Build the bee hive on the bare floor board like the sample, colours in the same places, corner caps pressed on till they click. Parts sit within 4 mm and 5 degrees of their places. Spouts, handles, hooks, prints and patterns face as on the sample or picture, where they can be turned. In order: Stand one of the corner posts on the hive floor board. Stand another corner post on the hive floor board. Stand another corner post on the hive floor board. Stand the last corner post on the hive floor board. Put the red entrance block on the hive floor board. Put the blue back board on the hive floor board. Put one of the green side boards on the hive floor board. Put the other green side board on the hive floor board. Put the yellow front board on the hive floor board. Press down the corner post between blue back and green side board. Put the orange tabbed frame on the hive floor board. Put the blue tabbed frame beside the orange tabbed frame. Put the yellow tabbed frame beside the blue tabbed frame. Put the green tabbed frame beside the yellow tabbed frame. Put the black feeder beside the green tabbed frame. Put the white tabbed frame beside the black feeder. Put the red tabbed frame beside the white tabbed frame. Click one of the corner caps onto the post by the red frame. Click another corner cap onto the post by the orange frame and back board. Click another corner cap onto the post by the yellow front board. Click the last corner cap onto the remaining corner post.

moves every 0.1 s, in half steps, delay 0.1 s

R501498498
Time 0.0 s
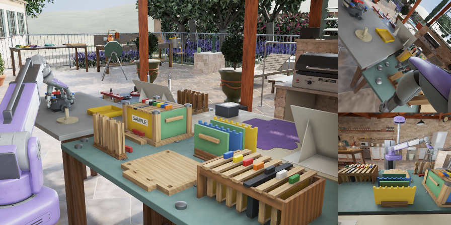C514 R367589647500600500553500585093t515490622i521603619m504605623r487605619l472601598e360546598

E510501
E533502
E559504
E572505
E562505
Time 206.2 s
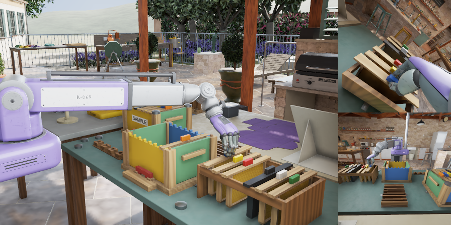C514 R555609543501600500565500424008t515540623i521563623m503564625r488566620l472568608e510558553

R498384499t502507495
R498378499t502512494
R496380502t502515493m500496499
R484384510
R466390524
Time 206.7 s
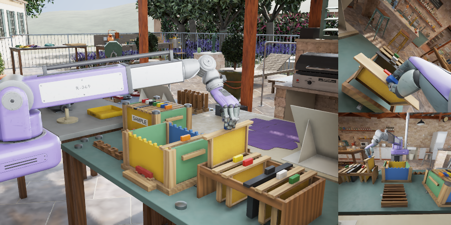C514 R554583543501600500565500424009t515537622i521561622m503561624r488566620l472568608e510535553

R442414540
R423442556
R409464567
R402476571
R400484570
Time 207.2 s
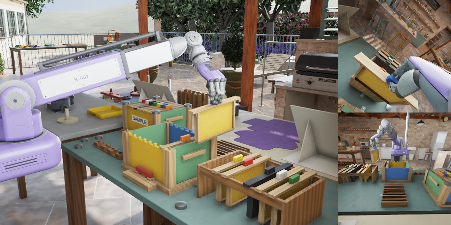C514 R540564554501600500566499424009t515538622i521561622m503561625r488566620l472568608e497520561

R402486569
R410488565500502503500
R420490560
R431498549
R445504540
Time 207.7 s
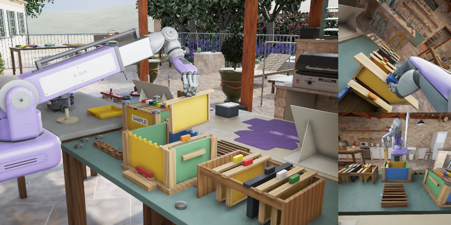C514 R518561570500600500565499424009t515538622i521561622m503561625r488566620l472568608e478517574

R464512524
R481514513
R492510503
hold
hold
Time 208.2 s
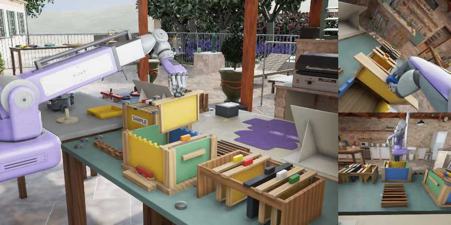C514 R510563576500600500565500424009t515538622i521561622m503561625r488566620l472568608e471519579

R500500497
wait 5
R501498496
hold
hold
hold
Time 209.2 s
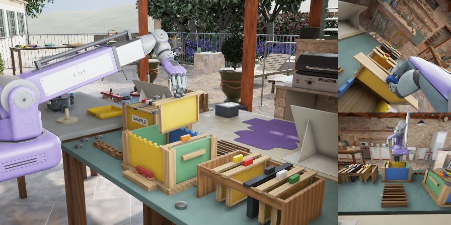C514 R510563576500600500565500424009t515538622i521561622m503561625r488566620l472568608e471519579

R501508498497498500500
R503522497493496502500
R504546498492496503500
R504566495492496503500
R503582497495498503500
R500588497
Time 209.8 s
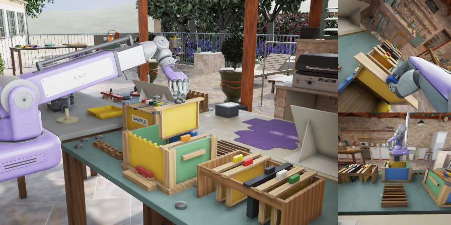C514 R511571576498600495567498426009t515538622i521561622m503561625r488566620l472568608e472527580

R498594499
R500592497
R500580497
R500566497
R498550499
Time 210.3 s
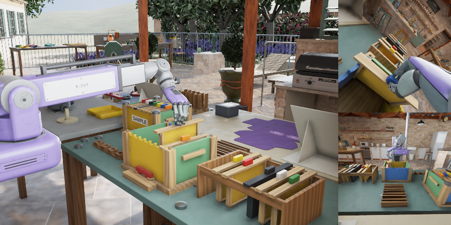C514 R511593576497600494567497426009t515538622i521561622m503561625r488566620l472568608e472545580

R498538499
R498528499
R500526497
R500522497
R501520498
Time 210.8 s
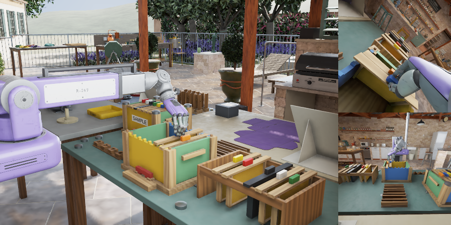C514 R511604576497600494567497426009t515538622i521561622m503561625r488566620l472568608e472553580

hold
hold
R500500497
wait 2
Rt500488500i500501500m500501500
R498500499500500500500t502487500i500501500m500499500
Rt504486500i500501500m500501500
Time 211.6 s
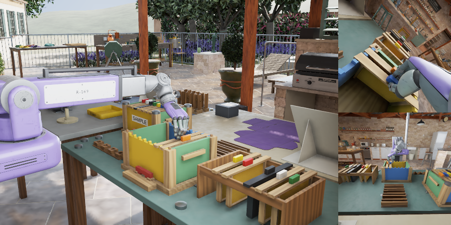C514 R511606576497600494567497426010t515536622i521561622m503561624r488566620l472568608e472555580

Rt501489500i500499500
Rt498497500
R500500497t497501500
Rt498503500i500499500
hold
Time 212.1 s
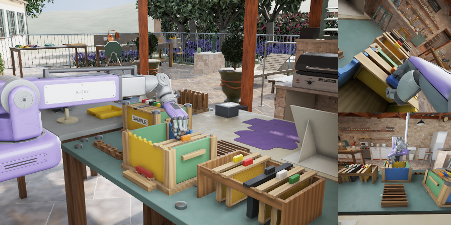C514 R511606576497600493567497426024t516523622i521562622m503561624r488566620l472568608e472556580

hold
R503488497
R504472495
R505446494t500499500i500501500
R508430491t500500501i500503500m500501499r500501500l500501500
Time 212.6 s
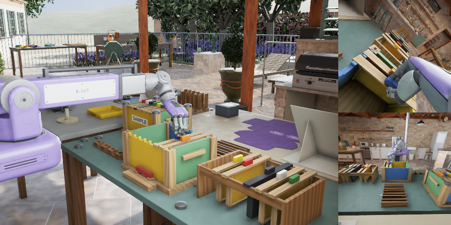C514 R511603575497600494567497426022t515524622i521561622m503561624r488566620l472568608e472554580

R536446467501500498500t500501500i500504500m501504499
R568476442504502498500t500503500m501505499
R591504425t500503500
R595516423504500498500t500503500i500501501
R593522422503500497500t500502500
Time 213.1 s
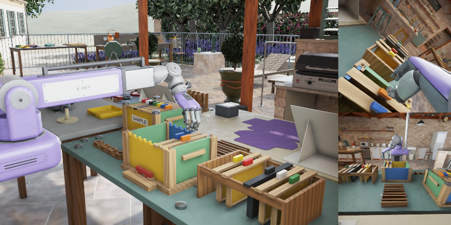C514 R524595565498600496566498425024t515527622i521565622m504566623r487567620l472569608e481546573

R595522420
R593520422503502497500
R592520423
R585520428503500497500
R580520431503500497500
